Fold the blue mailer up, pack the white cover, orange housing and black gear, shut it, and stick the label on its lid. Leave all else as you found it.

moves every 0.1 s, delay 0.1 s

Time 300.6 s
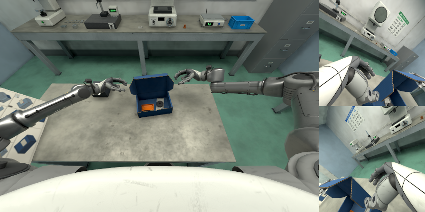C557 R532626384412536468470512595044t514520634i525581635m507580635r489543571e624567307 L443626370593536498503488401044t514479634i525419636m507419635r489457571e358586267 E500556

R494500514498486507500 L502499516500515492500
R493501517497484508500 L502500518500517491500
R493501516497484508500 L502500517501517491500
R494498508499490506500 L502499509501511495500
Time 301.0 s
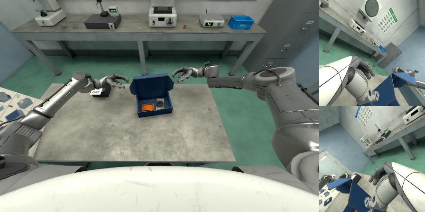C557 R530626390418525449449510586044t514520634i525581635m507580635r489543571e607571318 L444626376594524477479490403044t514479634i525419636m507419635r489457571e369599276 E500556

R497497500500496502500 L502498501
hold
L501497497500500500500
hold
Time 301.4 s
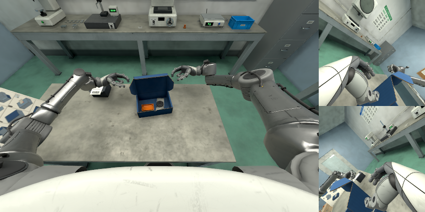C557 R529625392421522443444509582044t514520634i525581635m507580635r489543571e597576322 L444625377593522471472491404044t514479634i525419636m507419635r489457571e374601282 E500556

hold
hold
L501499499
R501498496
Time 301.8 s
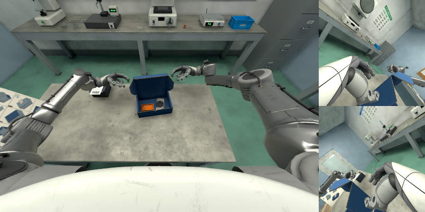C557 R529625392421522443444509582044t514520634i525581635m507580635r489543571e596577322 L444625378593521471472491404044t514479634i525419636m507419635r489457571e375601282 E500556

R501497496 L502498498
hold
hold
hold
R491499494501496501500 L511499498501503500500t500499500i500501500m500501500
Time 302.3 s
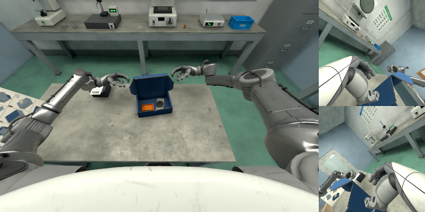C557 R529625391421522443444509582044t514520634i525581635m507580635r489543571e597576322 L444625378593521471472491404044t514479634i525419636m507419635r489457571e374601282 E500556

R481499490502493501500t500507500i500497500m500497500r500500499 L522499497502507500500
R476500489502491501500t500501500i500499500m500499500r500501500 L526499496503508500500
R478500489502492501500t500505500i500497500m500497500 L525499496503507500500
R479499486503494501500t500498500i500501500m500501500r500500501e487500504 L524498494503505500500e510501510
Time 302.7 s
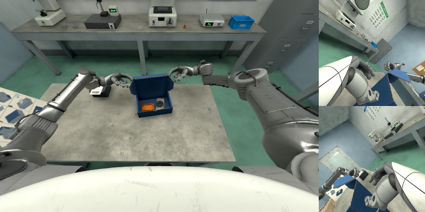C557 R522625389425522437437506577039t514524634i525579635m507579635r489543571e591578324 L451625377591522465465494407042t514478634i525420636m506420635r489457571e378603285 E500556

R481498483504497501500e500494502 L523498491504503501500
R482498481506499502500e508494499 L523498489507501502500
R484498482508500502500t500499500e511497497 L522498489509500502500
R490498488506500501500 L514499492
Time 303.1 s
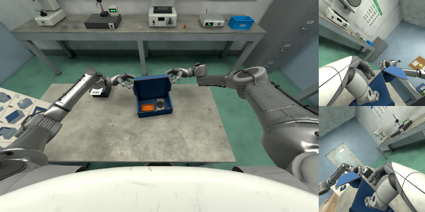C557 R514626382429525434432501574042t514522634i525580635m507580635r489544572e592576324 L461626374588526461460500408042t514479634i525420636m506420635r489457571e380604286 E500556

L506499497
hold
Lt500499501
hold
